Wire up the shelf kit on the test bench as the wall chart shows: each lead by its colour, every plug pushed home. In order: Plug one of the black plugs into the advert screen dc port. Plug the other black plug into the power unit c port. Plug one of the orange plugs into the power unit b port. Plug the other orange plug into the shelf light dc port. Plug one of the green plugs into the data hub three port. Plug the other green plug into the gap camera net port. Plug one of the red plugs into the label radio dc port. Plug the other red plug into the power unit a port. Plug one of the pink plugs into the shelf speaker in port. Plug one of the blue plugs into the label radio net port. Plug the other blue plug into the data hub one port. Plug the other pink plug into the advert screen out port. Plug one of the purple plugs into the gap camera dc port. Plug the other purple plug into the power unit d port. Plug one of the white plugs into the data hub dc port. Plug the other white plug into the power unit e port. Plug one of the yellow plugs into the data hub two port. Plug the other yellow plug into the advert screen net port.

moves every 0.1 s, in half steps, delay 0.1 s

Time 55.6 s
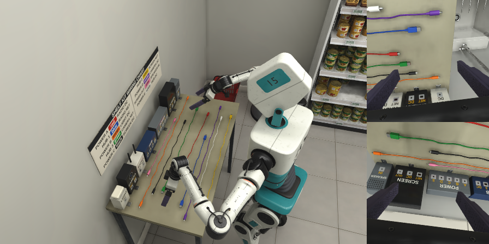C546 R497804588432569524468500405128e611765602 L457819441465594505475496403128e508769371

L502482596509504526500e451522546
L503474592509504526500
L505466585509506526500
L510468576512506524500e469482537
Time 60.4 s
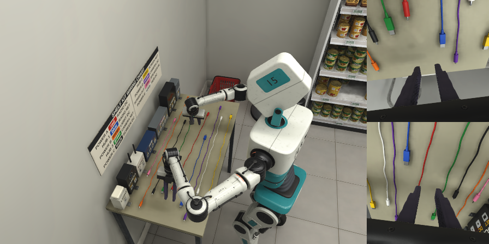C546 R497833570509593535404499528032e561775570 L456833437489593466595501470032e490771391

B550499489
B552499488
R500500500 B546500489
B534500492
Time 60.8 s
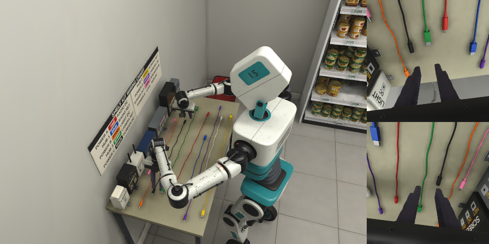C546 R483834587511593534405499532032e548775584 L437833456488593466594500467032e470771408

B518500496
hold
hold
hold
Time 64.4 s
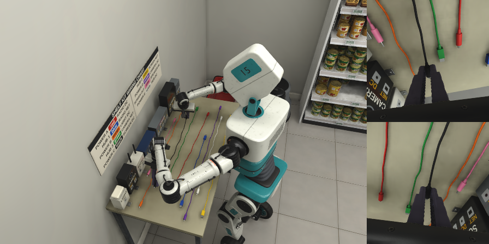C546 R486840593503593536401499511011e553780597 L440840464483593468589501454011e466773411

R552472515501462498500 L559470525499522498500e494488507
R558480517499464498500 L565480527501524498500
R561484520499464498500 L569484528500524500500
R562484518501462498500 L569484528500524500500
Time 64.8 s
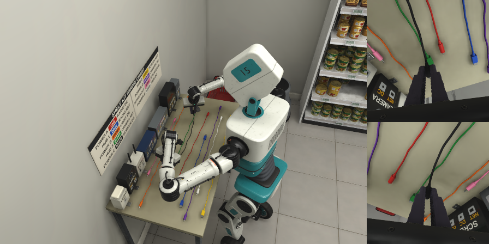C546 R498835596493593536402500482011e568778609 L454834470477593472579501439011e464772414

R560486517500462500500 L566486531499524498500
R543486518498464499500 L554488543499526498500e478496548
R522490517499466498500 L540490557501526498500e475480564
R491494516501466498500e523496509 L517494578501530498500e474464576
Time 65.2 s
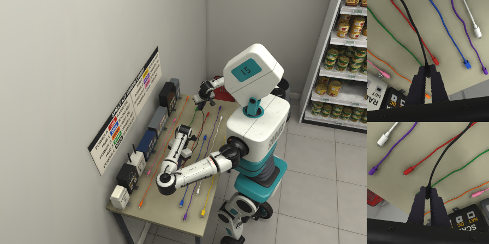C546 R507832600484593532410500456011e583776616 L466831479472593477566500424011e460770424

R469496514500468500500e505490504 L496496594500532500500e476458585
R454496514500470500500 L485496604500534500500e483470587
R449498512500470500500 L482498607502536501500e490482578
R447498512500470500500 L481498609502536499500
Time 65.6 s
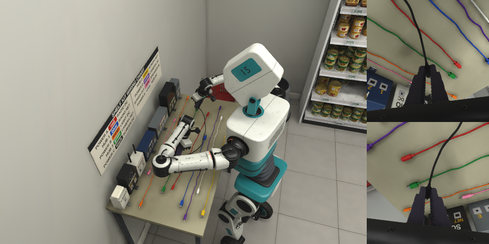C546 R499831603477593527423500436011e582774616 L464831501468593483544500410011e456763443

R448498514499470502500 L481498611502536501500
R448496514499468502500 L483498612502536501500
R452498513500470500500 L485500610502536501500
R458502515502472501500 L489502609502536501500
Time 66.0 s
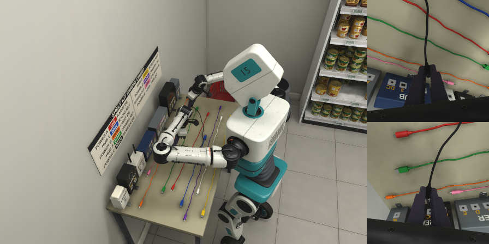C546 R487831606472594521440500420011e578775615 L460830525465593492519499402011e456763460

R467504522501474502500 L496504609502536501500
R478508525499478502500 L506508610502536501500e519500572
R484512527500480500500 L512512612502536501500e522500569
R485514529500480500500 L514512610502536501500e527510572
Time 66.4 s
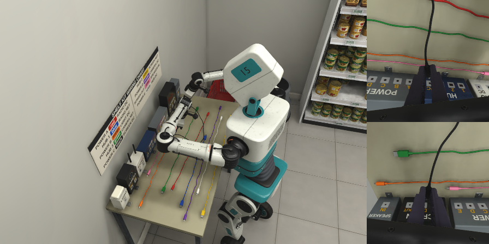C546 R482832611468593516455500411011e577775614 L461832549464593502492499400011e460763477

R485516529500482500500 L511516607502534499500e527526564
R477522529500484500500 L500524596502530499500e526526553
R466532526500486500500 L485534581502524501500e525522545
R455542525 L464544558502514501500
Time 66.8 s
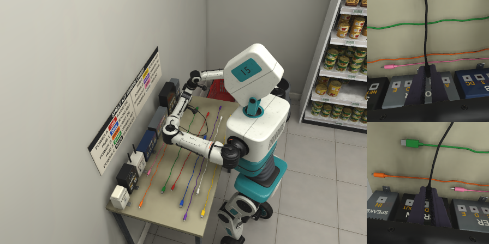C546 R476837617467594511467499406011e574778613 L461837570466593510471499404011e467768490

R452548522502498501500 L454550537502506501500
R461538514 L459542519
R474524509 L473528509
R490510505 L487512502502500501500
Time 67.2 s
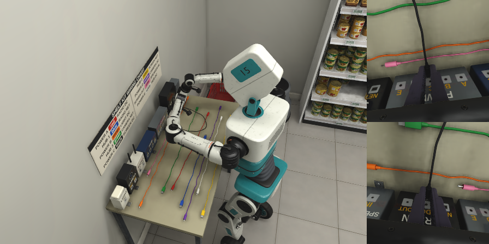C546 R468845621467594511468500405011e566781607 L453845575466593511468500405011e469773493

L496504499
R500500500
hold
R498500499 L498500499
R492496498499498502500 L494500500
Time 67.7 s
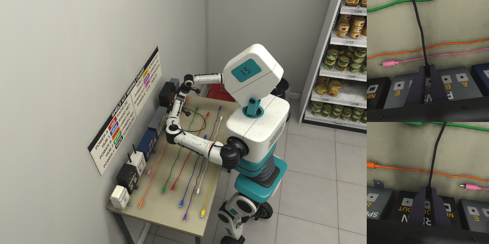C546 R468846621466593512468500405011e565781607 L452845575466593512468500405011e469773493

R488494499 L489500503
R485494502 L486500504
R484498504 L486500504
R486500504 L486500504
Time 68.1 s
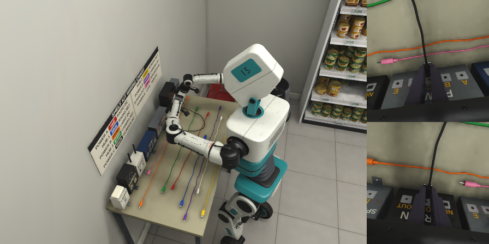C546 R465845621466593511469500405011e563781605 L450845576466593512468500405011e469774494

R484500504 L484500504
R482500505 L479500507
R479500507 L475500507
R475500507 L471500508
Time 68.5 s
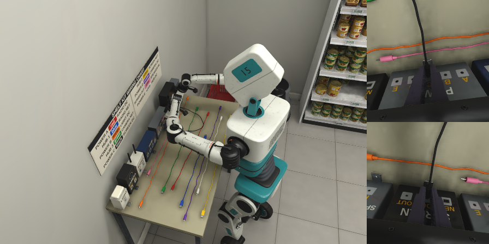C546 R463845622467594511469500405011e559780602 L449845577468594511468500405011e470774495

R473500509 L468500510
hold
R479500507
R489500503 L484500506
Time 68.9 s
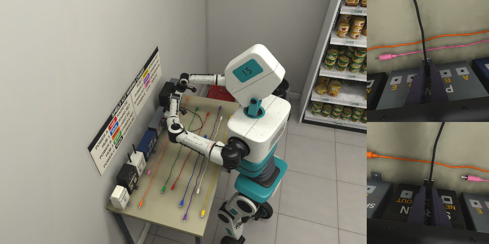C546 R462845622468594510468500405011e556780600 L448845577468594511468500405011e471774496

R498500499e527498522 L493500502
R501500498 L496500501
hold
hold
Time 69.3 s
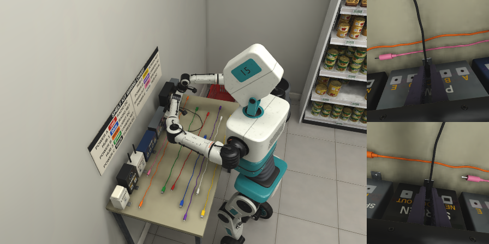C546 R462845622466593511468500405011e559780603 L448845577467594511468500405011e470774494

L500500500500500500500
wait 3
R501500498500500500516 L500500500500500500516
hold
hold
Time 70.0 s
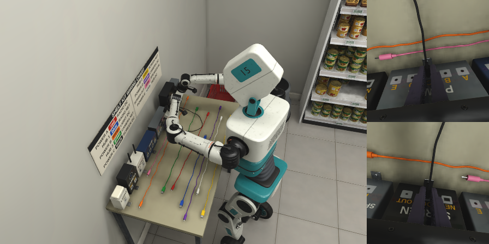C546 R462845622466593512468500405017e560780603 L448845577467594511468500405011e470774494

R500500500
hold
hold
hold
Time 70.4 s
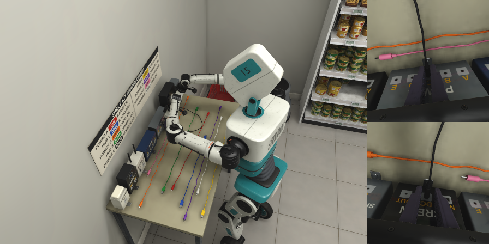C546 R462845622466593511468500405027e560780603 L448845577467594511468500405023e470774494

hold
R502498501
R506486500 L502492499
R515468498499502502500 L505482497499500502500
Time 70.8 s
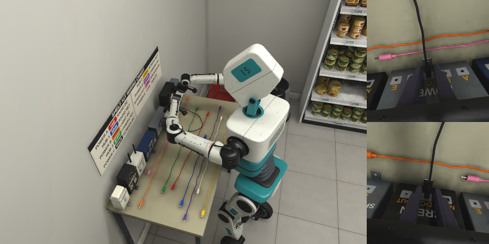C546 R463844622466593511468500405027e560779604 L448845577467594511468500405027e470774494

R524448503499510502500 L509468492501496502500
R532436511499520502505 L513456485500492500505
R536444521499530502500 L509450476500486500500
R541462531499536502500 L503450468500480500500
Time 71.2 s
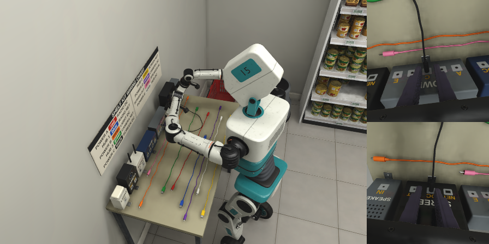C546 R469832624466593516455499411027e567775609 L450836574465593510473500404027e468769492

R547480540501538502500 L497462460500476500500
R553494547501538502500e541492522 L493476452498474499500
R557502548501538502500 L491488445498474499500e485484473
R557500548501538502500 L488496440500474500500
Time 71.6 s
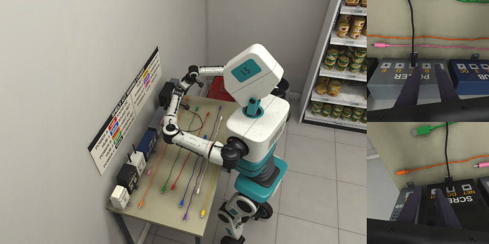C546 R480830634470592526432499427032e576773614 L449830564464593503492500400032e465766487

R556500545501538502500 L487500438500474500500
R555500547501538502500 L486500440498472499500
R555502547501538502500e530496511 L486500440498472499500
R555502547501540502500e524492509 L488500440500474500500
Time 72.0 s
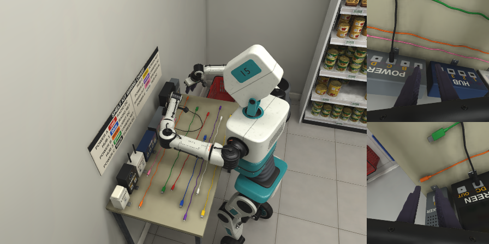C546 R493830644477591535414497450032e583774617 L446830550464593496512500401032e461765478

R556500545502540501500 L489502438500474500500
R555500547502538501500 L489502438498472499500
R557500548504538501500 L489500438498472499500
R557500548504538501500 L490500439498474499500
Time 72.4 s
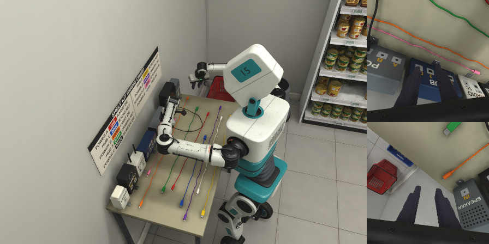C546 R505830654487590542403497477032e588773618 L444830537465593488532500405032e458766470

R555500547504538501500 L489500437500474500500
R557500548504538501500 L489500437500474500500
R555500547504538501500 L489500438498474499500
R555500547504538501500e508494502 L490500439498472499500
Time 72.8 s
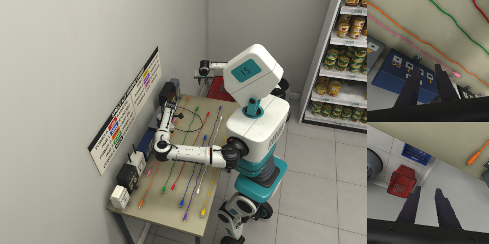C546 R517830665499588547400496506032e591774619 L441830523468593482550500413032e456767460

R555500547502538501500 L490500439500472500500
R557498548502538499500 L489500438500474500500e497494460
R556500545504538499500 L488502440498474499500e498490462
R556502545504538499500 L490504441498474499500e500484465
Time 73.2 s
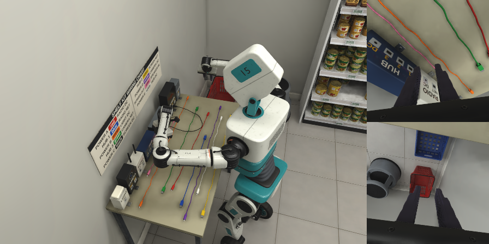C546 R529830675512588547406495534032e592773619 L439830510473593476567500425032e455766451

R554506545504538499500 L492510448500476500500e500490463
R549514541504536499500 L493516459500478500500e501500469
R535518529502528499500 L496518470498484499500
R520516518502518499500 L496512484498490499500
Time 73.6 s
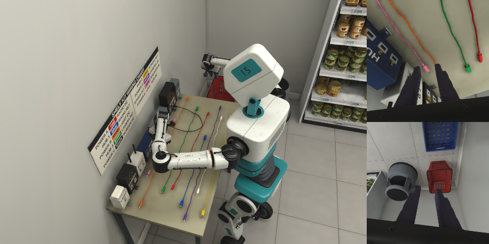C546 R539832684525587544418494557032e589774619 L438833500477593471578500437032e456766445

R510510509 L498506493
R501504502500502500500
hold
R498498499
